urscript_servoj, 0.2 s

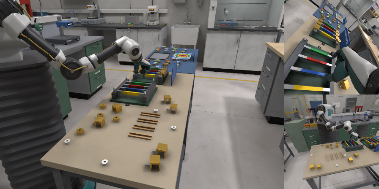R joints 33 3 80 22 -80 -29, 599 -191 969, 1 2 -100, 85 52 2, 40, tips 15 10 124, 15 85 126, 6 44 74, -10 40 66, -21 39 59. Torso joints 459. Base. Camera 90 -1168 1381, 42 80 -43, 88 -47 -1
servoj([0.5820, 0.0478, 1.3939, 0.3843, -1.4035, -0.5100])
rq_move(149)
set_thumb([0.015, 0.010, 0.124])
set_index([0.015, 0.085, 0.126])
set_middle([0.006, 0.044, 0.074])
set_ring([-0.010, 0.040, 0.066])
set_little([-0.021, 0.039, 0.059])
set_torso([0.459])
set_base([0.000, 0.000, 0.0000])

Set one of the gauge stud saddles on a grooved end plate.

servoj([0.4897, 0.1657, 1.5067, 0.4018, -1.3822, -0.3614])
rq_move(165)
set_thumb([0.015, 0.014, 0.124])
set_index([0.015, 0.082, 0.126])
set_middle([0.006, 0.044, 0.075])
set_ring([-0.010, 0.040, 0.067])
set_little([-0.020, 0.039, 0.060])
set_base([0.000, 0.000, 0.0002])
